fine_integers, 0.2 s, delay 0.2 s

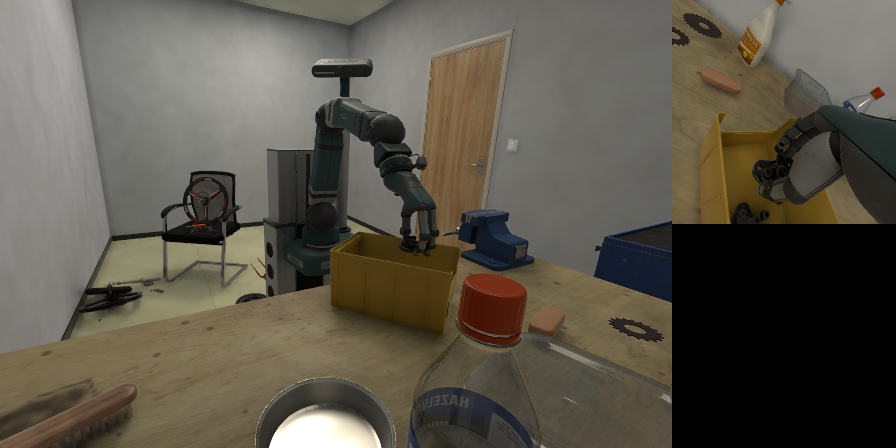R 604 -136 131, 2 2 -100, 95 -30 1, 45, tips 16 15 125, 21 79 125, 4 71 125. Camera 991 -598 326, -79 56 -26, 57 82 3
60441,-13638,13145,-25313,-18522,-431,4506,1552,1501,12450,2107,7928,12527,431,7086,12528

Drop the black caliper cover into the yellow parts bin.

60821,-12793,6161,-25134,-18783,-361,3004,1673,2695,12256,2108,7154,12437,428,6668,12421
